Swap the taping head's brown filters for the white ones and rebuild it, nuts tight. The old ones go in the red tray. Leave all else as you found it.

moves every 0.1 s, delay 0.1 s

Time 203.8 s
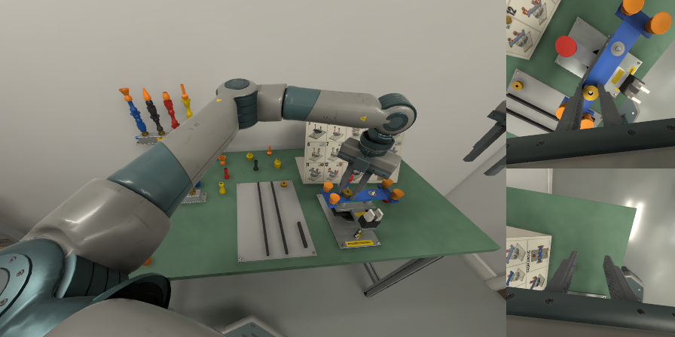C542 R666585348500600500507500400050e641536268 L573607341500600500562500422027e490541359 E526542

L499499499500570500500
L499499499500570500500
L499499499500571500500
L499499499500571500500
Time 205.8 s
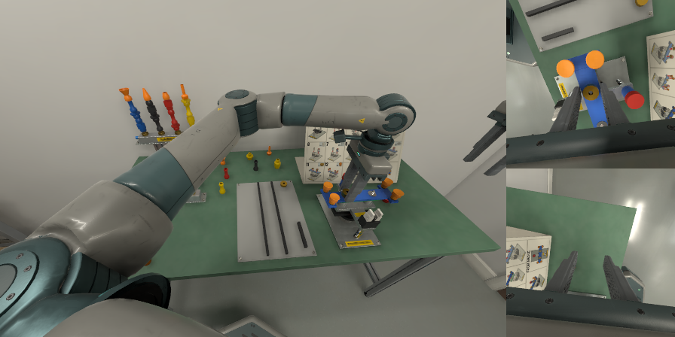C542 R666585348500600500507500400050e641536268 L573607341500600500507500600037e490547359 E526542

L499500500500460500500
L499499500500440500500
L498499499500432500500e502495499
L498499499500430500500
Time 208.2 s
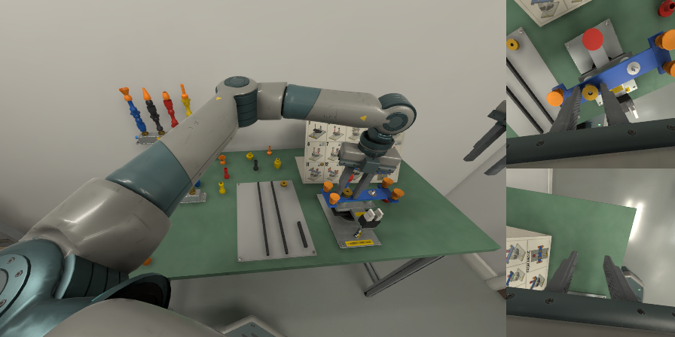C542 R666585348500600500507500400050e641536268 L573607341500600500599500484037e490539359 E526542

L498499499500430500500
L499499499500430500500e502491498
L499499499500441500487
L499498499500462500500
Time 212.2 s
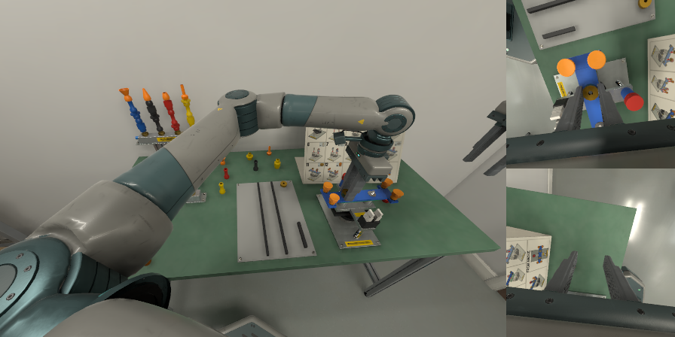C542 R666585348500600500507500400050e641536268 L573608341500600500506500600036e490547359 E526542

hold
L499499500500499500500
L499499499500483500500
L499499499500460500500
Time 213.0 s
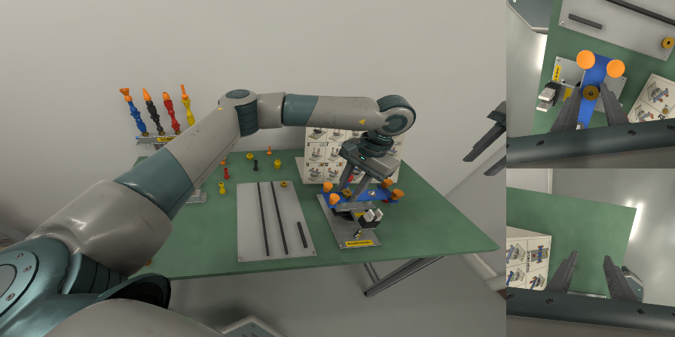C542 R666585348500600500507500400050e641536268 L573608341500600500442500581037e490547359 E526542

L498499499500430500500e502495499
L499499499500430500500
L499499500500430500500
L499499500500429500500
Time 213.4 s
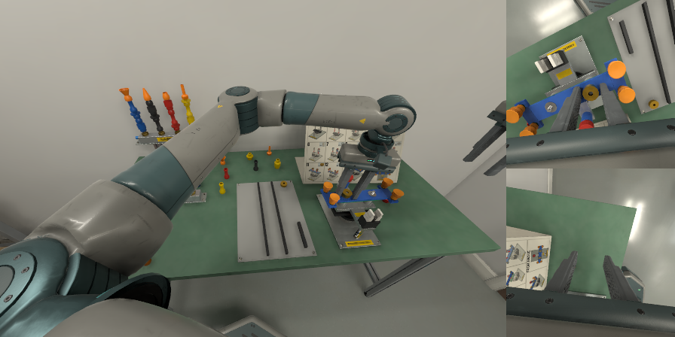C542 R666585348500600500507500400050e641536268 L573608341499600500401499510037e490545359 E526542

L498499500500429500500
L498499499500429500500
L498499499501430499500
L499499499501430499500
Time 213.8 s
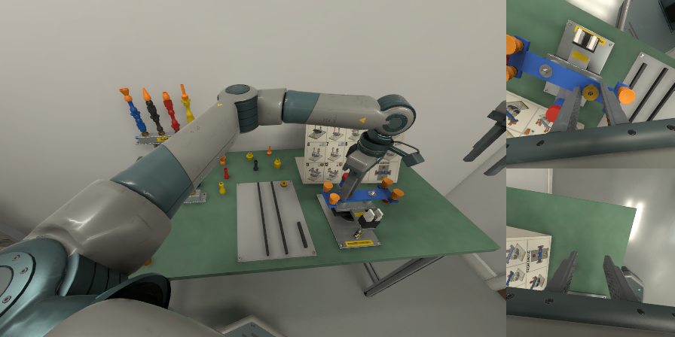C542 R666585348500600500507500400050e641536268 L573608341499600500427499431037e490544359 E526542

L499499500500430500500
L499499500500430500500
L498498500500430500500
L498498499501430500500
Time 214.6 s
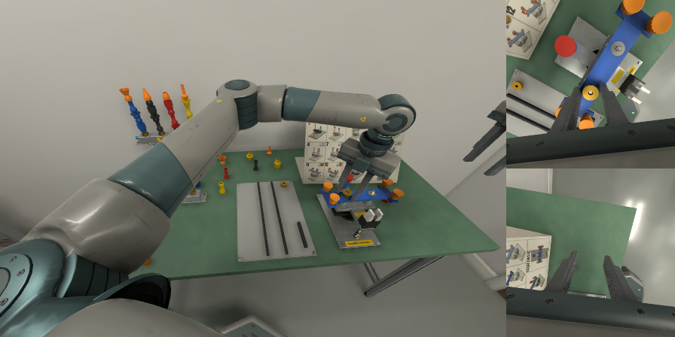C542 R666585348500600500507500400050e641536268 L573607341500600500577500436037e490541359 E526542

L499499499500430500500
L498498500501430500500
L498498500501430500500
L498499500501430500500
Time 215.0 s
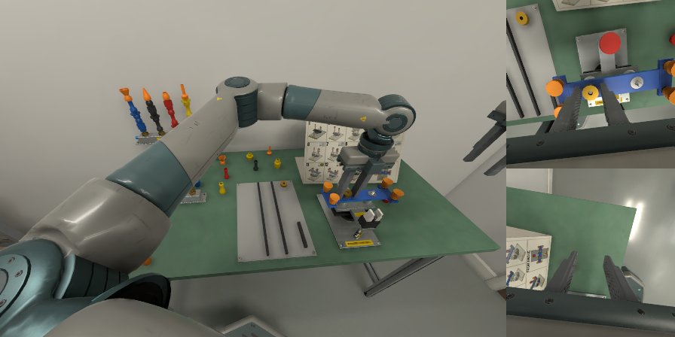C542 R666585348500600500507500400050e641536268 L573608341500600500599500516037e490539359 E526542

L499499499500430500500e501491498
L499499499500440500463
L499499499500462500500
hold
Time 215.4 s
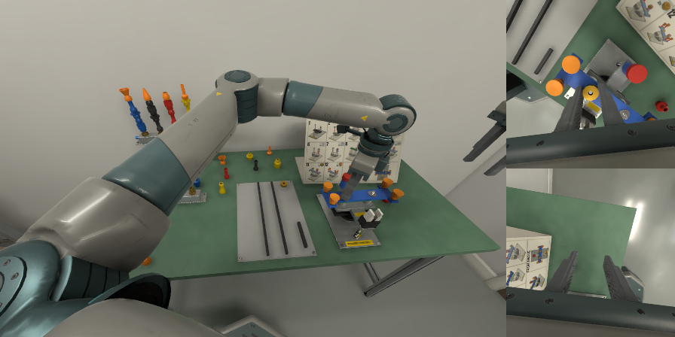C542 R666585348500600500507500400050e641536268 L573607341500600500558500581029e490536358 E526542

hold
hold
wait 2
L498499499500523500500
L498499499500546500500
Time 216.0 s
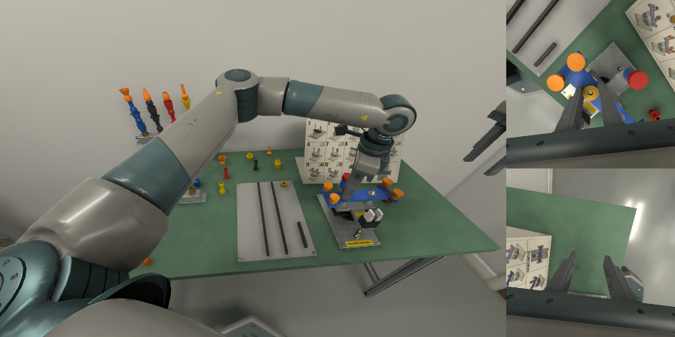C542 R666585348500600500507500400050e641536268 L573607341499600500552500586028e490535358 E526542

L498499499500564500500
L498499499500568500500
L499499499499568500500
L499499499499568500500
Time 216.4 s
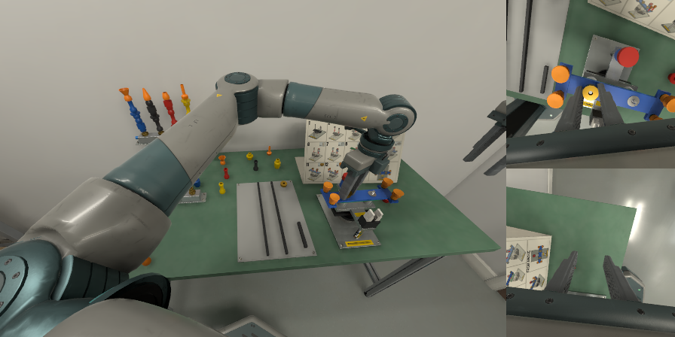C542 R666585348500600500507500400050e641536268 L573607341500600501592500538028e490537358 E526542

L499499499499568500500
L499499499500569500500
L499499499500569500500
L499499499500569500500
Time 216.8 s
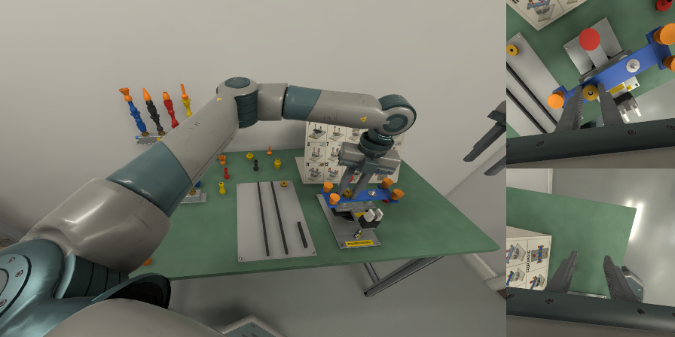C542 R666585348500600500507500400050e641536268 L573608341499600500591501458028e490540359 E526542

L499499499500569500500
L499499499499568500500
L499499499499568500500
L499499499499568500500
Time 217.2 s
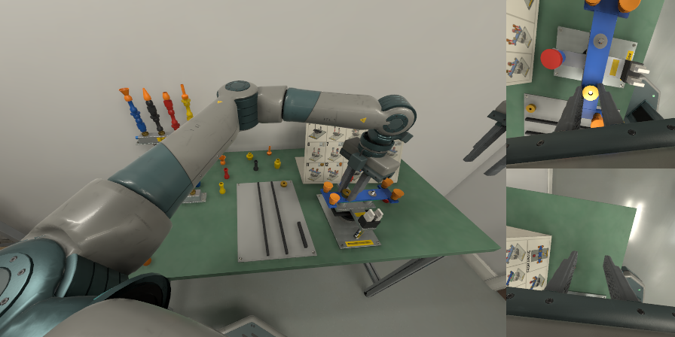C542 R667585348500600500507500400050e641536268 L573608341499600500530501405028e490542359 E526542

L499499499499569500500
L499499499499569500500
L499499499499569500500
L499499499499567500500
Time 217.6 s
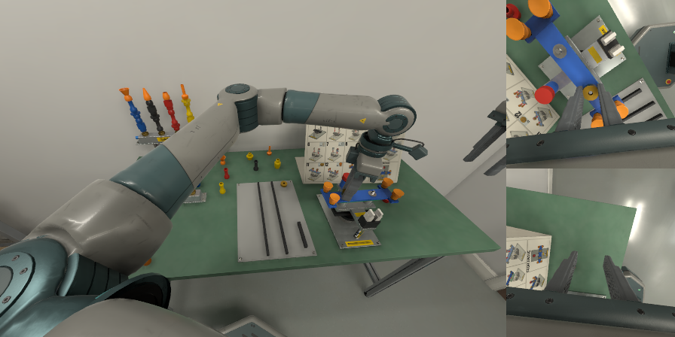C542 R667585348500600500507500400050e641536268 L573608341500600501450500413027e490544359 E526542

L499499499499554500500
L499499499499539500500
L499499499500495500500
hold
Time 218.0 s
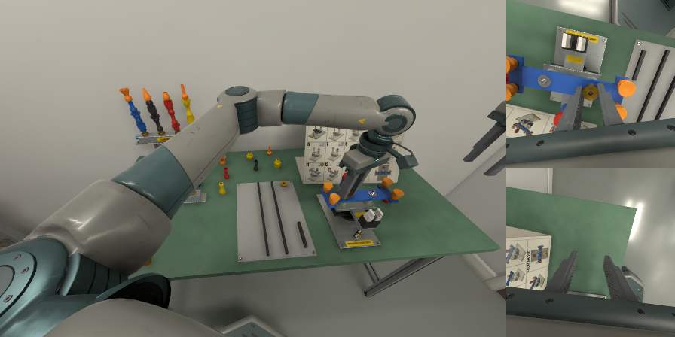C542 R667585348500600500507500400050e641536268 L573608341500600500407500463027e490545359 E526542

hold
hold
hold
L499499499500514500500
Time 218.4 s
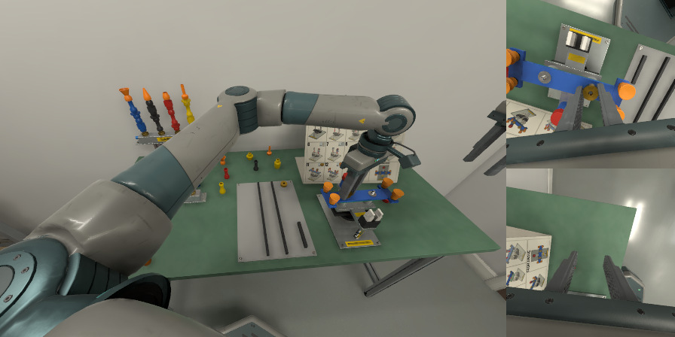C542 R667585348500600500507500400050e641536268 L573608341500600500413500451027e490545359 E526542

L499499499500530500500
L499499499500543500500
L499499499500547500500
L499499499500547500500
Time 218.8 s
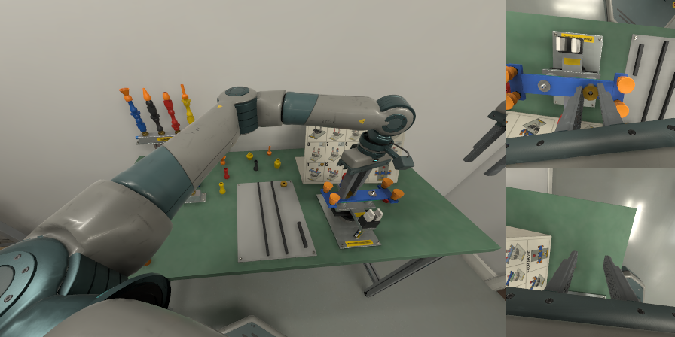C542 R667585348500600500507500400050e641536268 L573608341500600500403500476027e490545359 E526542

L499499499500545500500
L499499500500532500500
L499499500500518500500
hold
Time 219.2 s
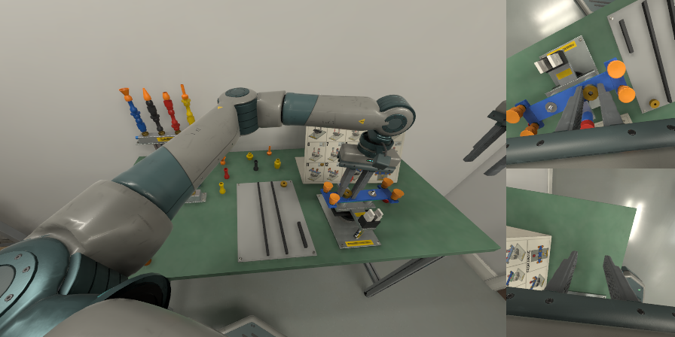C542 R667585348500600500507500400050e641536268 L573608341500600500403500525027e490546359 E526542

hold
hold
L499499499500503500513
hold
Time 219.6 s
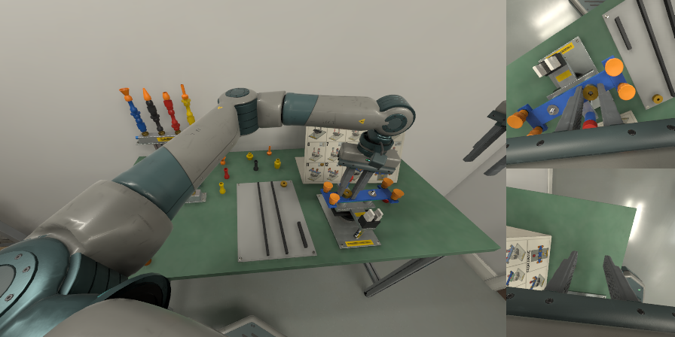C542 R667585348500600500507500400050e641536268 L573608341500600500404500530027e490546359 E526542

hold
L498499500
L498497500
L498489500
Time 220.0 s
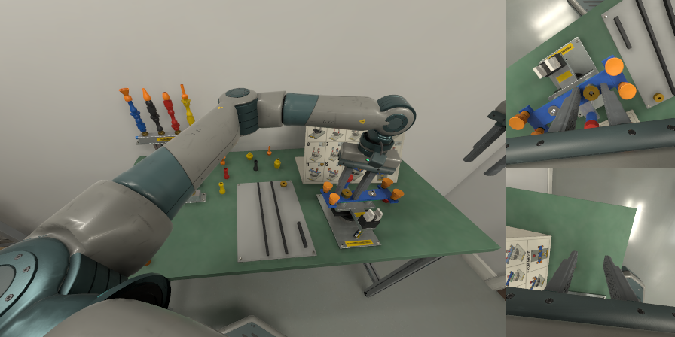C542 R666585348500600500507500400050e641536268 L573608341500600500405500532040e490546359 E526542

L498479500500498499500
L497467501500489499500
L493461504500478500500
L483468514500469500500
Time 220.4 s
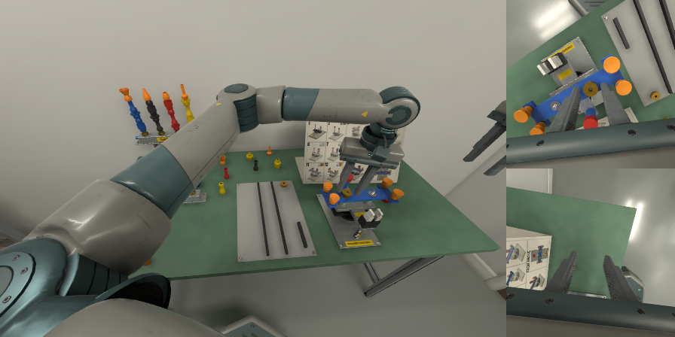C542 R666585348500600500507500400050e641536268 L573602341500600500404500529040e490542359 E526542

L472480525500463500500
L461492536500459500500
L455496542500457500500
L452499545500455500500
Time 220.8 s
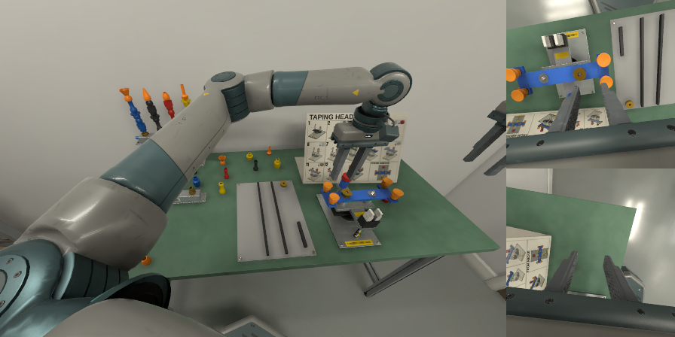C542 R666585348500600500507500400050e641536268 L566594349500600500401500487040e481537362 E526542

L452499545500455500500
L452499545500454500500
L452500545500455500500
L454507543500457500500e458502505
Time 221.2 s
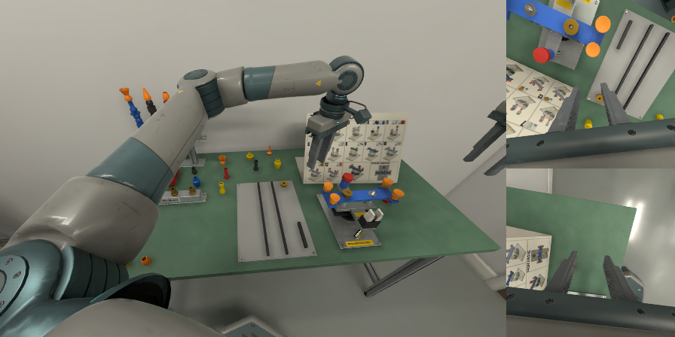C542 R667585348500600500507500400050e641536268 L550593365500600500422501437040e465537366 E526542

L457517540500461500500
L467533530500470500500
L478547520500480500500
L489559509500490501500
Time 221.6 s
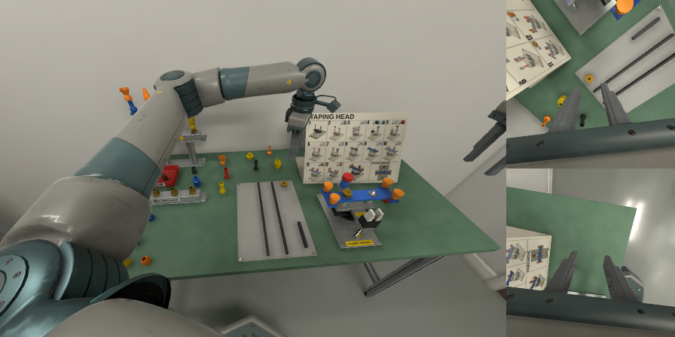C542 R667585348500600500507500400050e641536268 L536598379501600500460500408040e451539368 E526542

L496563503
L499563500
L499560499
L499548499
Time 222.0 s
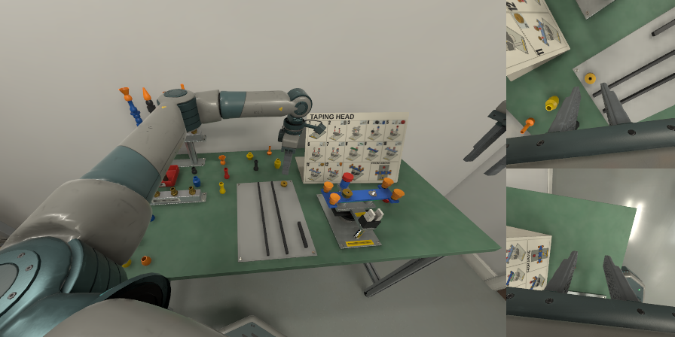C542 R667585348500600500507500400050e641536268 L533620382499600500469499405040e449551369 E526542

L499534499501500499500
L499517499
L499507499
hold
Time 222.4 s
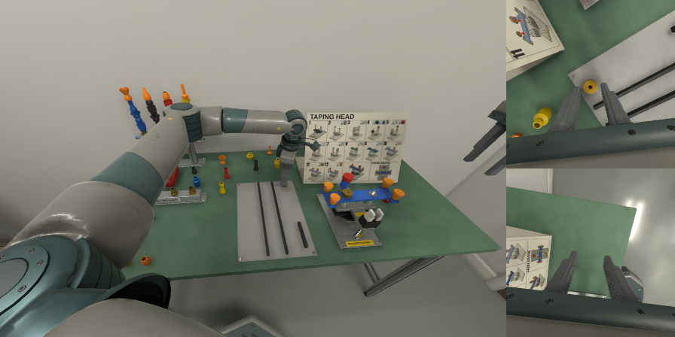C543 R667585348500600500507500400050e641536268 L533634382500600500469500405040e449559368 E526542

hold
hold
L500504500
L500510500
L500515499
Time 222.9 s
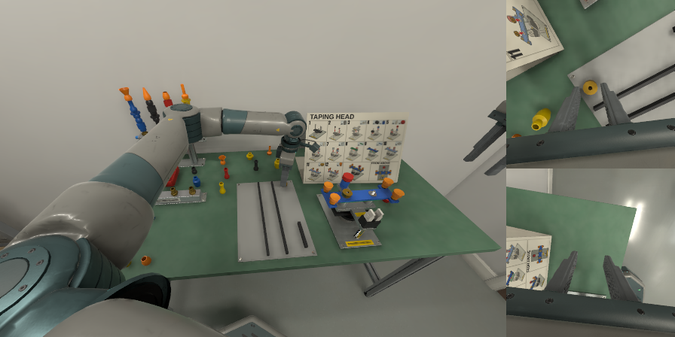C542 R667585348500600500507500400050e641536268 L533635382500600500469500405040e449559368 E526542

L500514499
L499510499
hold
hold
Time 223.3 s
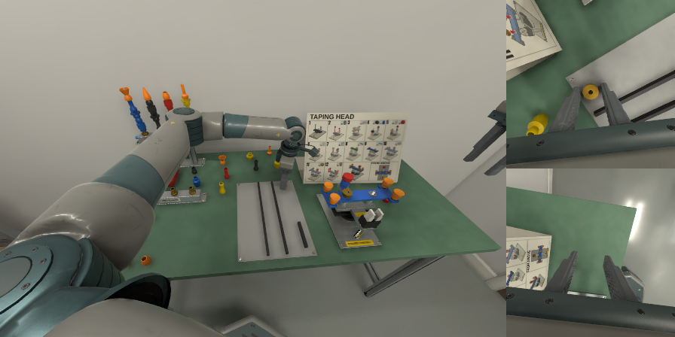C542 R667585348500600500507500400050e641536268 L533640382500600500469500405040e449562368 E526542

hold
hold
hold
L499499500
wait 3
L499499500500500500483
hold
hold
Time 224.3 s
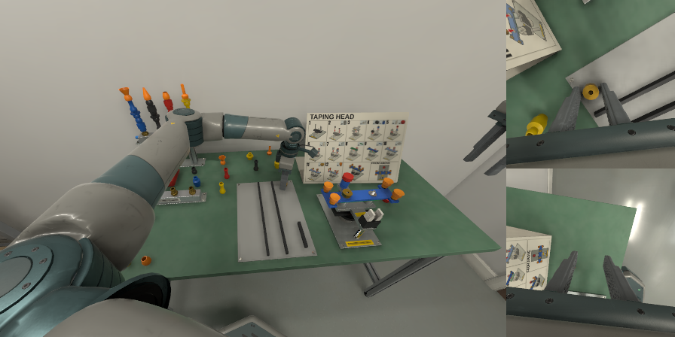C542 R667585348500600500507500400050e641536268 L533640382500600500469500405040e449562368 E526542

hold
hold
hold
hold
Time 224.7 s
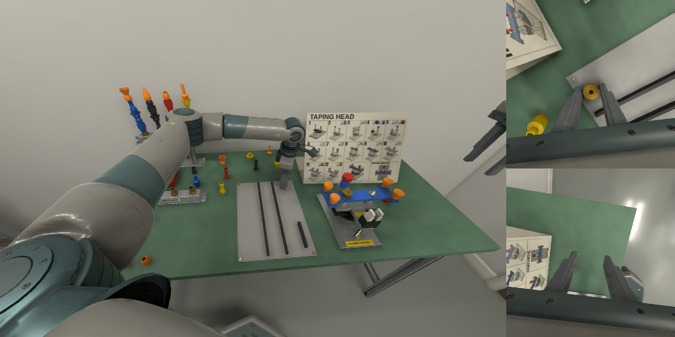C542 R667585348500600500507500400050e641536268 L533640382500600500469500405028e449562368 E526542

hold
L499497499500500500494
L499488499
L500476499500498500500
L500458499500488500500
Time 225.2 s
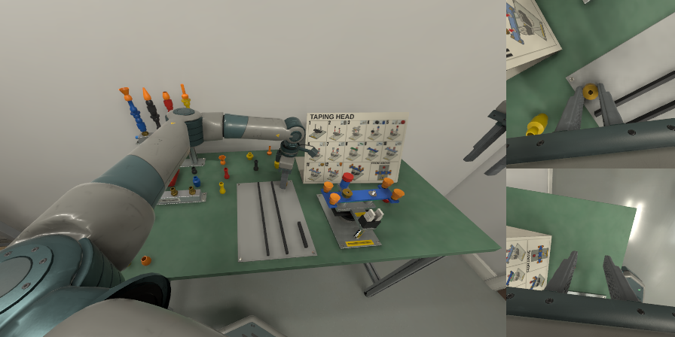C543 R667585348500600500507500400050e641536268 L533639382500600500469500405027e449562368 E526542

L499443499500475500500
Re496501507 L499433499500464500500e501464501
L499431499500457500500e504463500
L502431497499453500500e507460498
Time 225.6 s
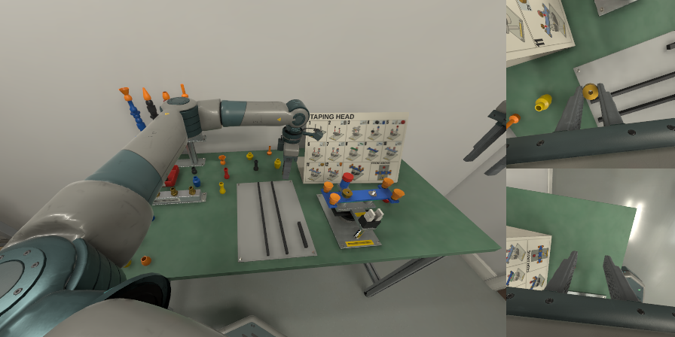C543 R667585348500600500507500400050e641536268 L533622382500600501492501400027e448553369 E526542

L506433494499450500500e512460497
L518444487499445500500e521454494
L532456480500442500500
L544474471500440501500
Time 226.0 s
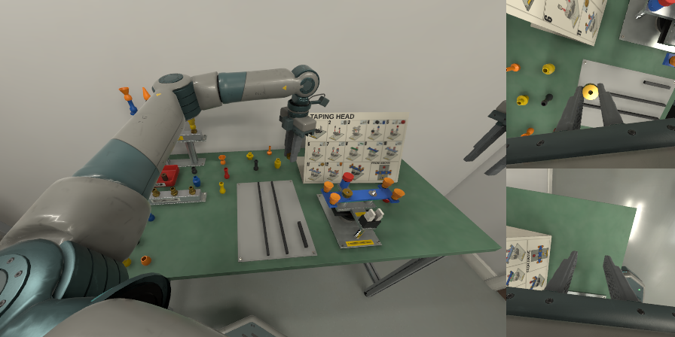C543 R667585348500600500507500400050e641536268 L536599381500600500550499413027e451538368 E526542

L553487466500441500500
L557496464500442500500
L558499463501443500500
L558499463501443500500
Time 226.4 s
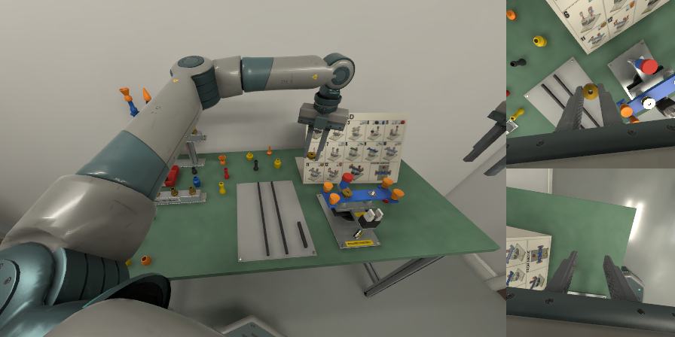C542 R667585348500600500507500400050e641536268 L553593370500600500595500467027e467530364 E526542

L557499462501443499500
L557499463500443499500
L557499463500443499500
L556499464500444499500
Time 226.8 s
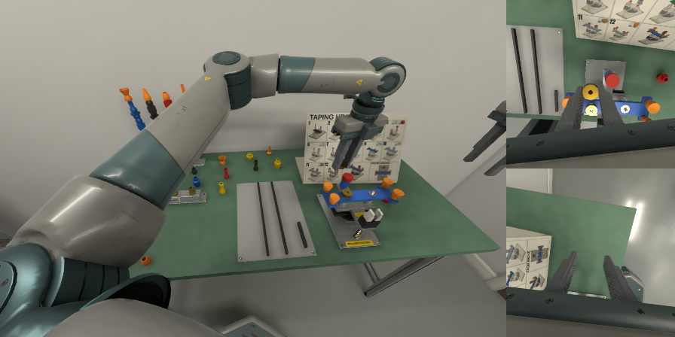C542 R667585348500600500507500400050e641536268 L573593357499600500594500535027e488527357 E526542

L554500465501447499500
L542508472501458499500
L529517481500470499500
L513524490500484499500
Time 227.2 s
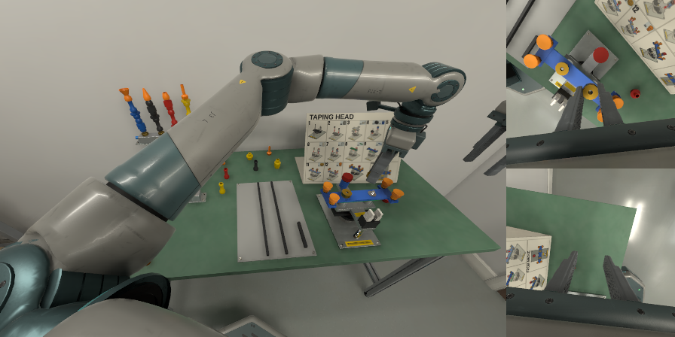C542 R666585348500600500507500400050e641536268 L592594345499600500555500584027e506526346 E526542

L504524497
L499516499
hold
L499501499500500500500
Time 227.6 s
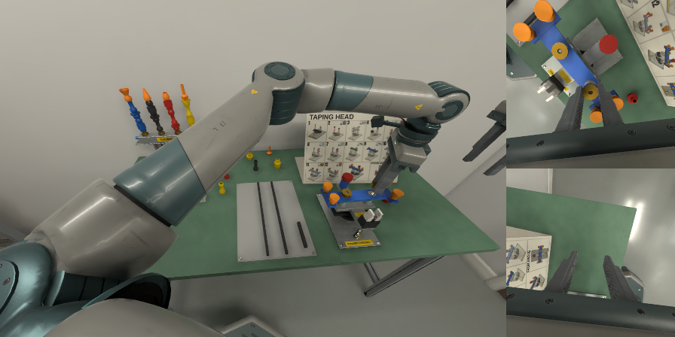C542 R666585348500600500507500400050e641536268 L596602343500600500542500591027e510530345 E526542

L499499499
hold
hold
hold
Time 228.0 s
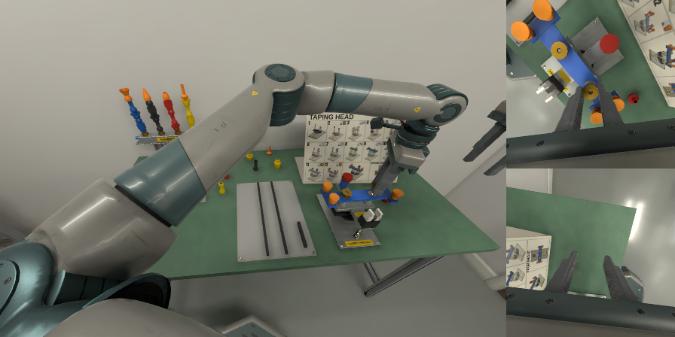C542 R666585348500600500507500400050e641536268 L596603343500600500542500591027e510530345 E526542

hold
L497498499
hold
hold
L498499500
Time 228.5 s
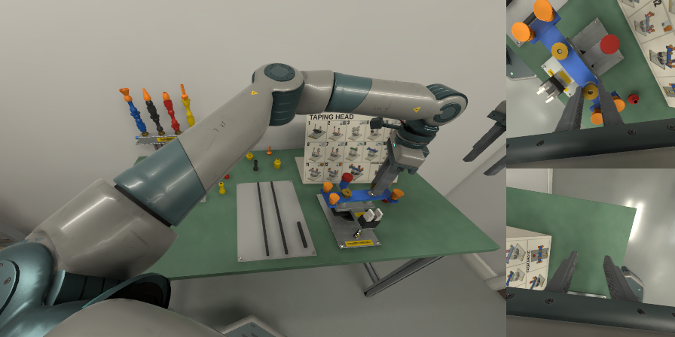C542 R666585348500600500507500400050e641536268 L596603343500600500542500591027e510530345 E526542

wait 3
L499500499
L499501499
L499504499
L499505499
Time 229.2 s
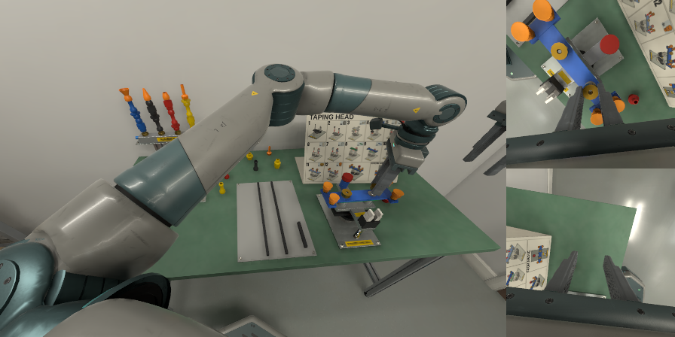C542 R666585348500600500507500400050e641536268 L596603343500600500542500591027e510531345 E526542

L498506499
L498505499
L498505499
L498504500
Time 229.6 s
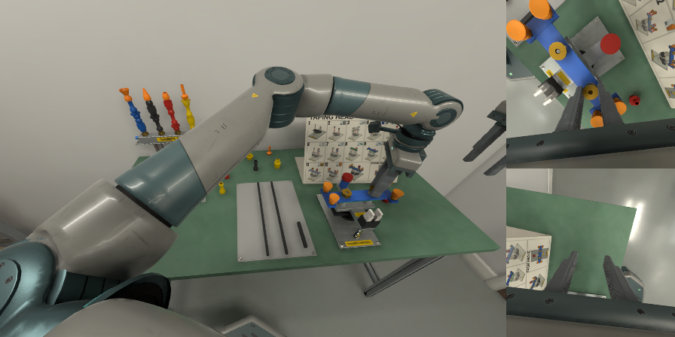C542 R666585348500600500507500400050e641536268 L596606343500600500542500591027e510532345 E526542

hold
L498499500
hold
hold
hold
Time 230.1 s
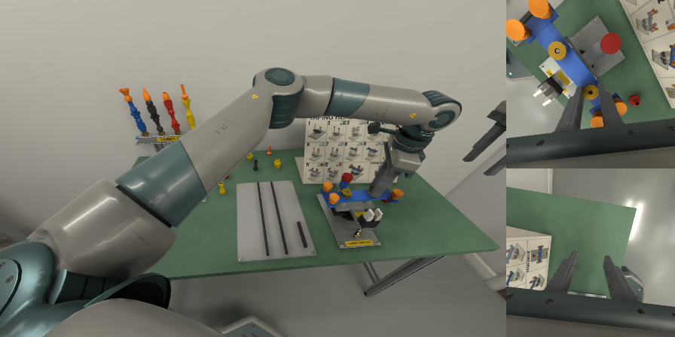C542 R666585348500600500507500400050e641536268 L596606343500600500542500591027e510532345 E526542

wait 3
L498499500500503500500
L498500500500523500500
L497500500500546500500
L497500500500562500500
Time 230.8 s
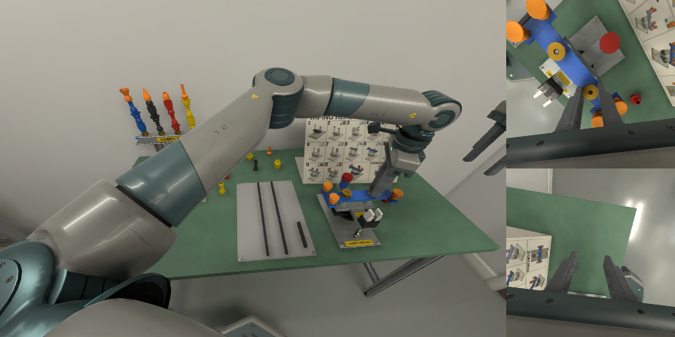C542 R666585348500600500507500400050e641536268 L596606343500600500548500587027e510533346 E526542

L497500500500568500500
L497500500500569500500
L497500500500570500500
L497500500501570500500
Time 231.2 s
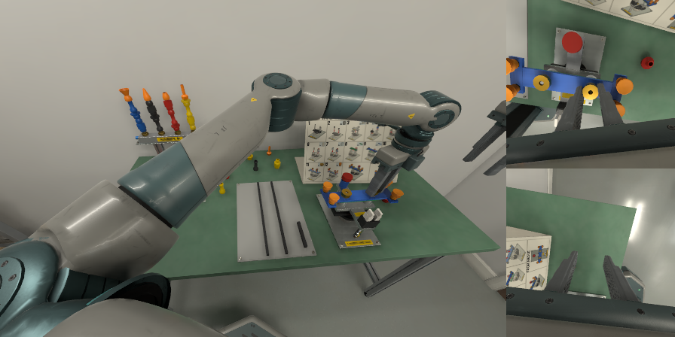C542 R666585348500600500507500400050e640536268 L596606343500600500596500528027e510535346 E526542

L497500500500570500500
L497500500500570500500
L498500501500569500500
L498500501500569500500
